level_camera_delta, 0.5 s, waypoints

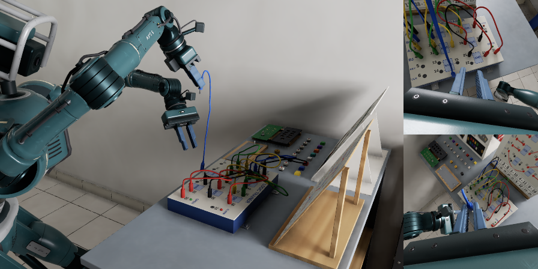R -8 240 1043, 49 82 28, 49 0 -87, 11. L -37 454 1090, 33 76 -56, -87 1 -50, 22. Base. Camera 600, 0 36 93, 100 0 0

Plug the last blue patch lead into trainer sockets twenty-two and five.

R500499500500500500489 L500500500500500500501 B500500500
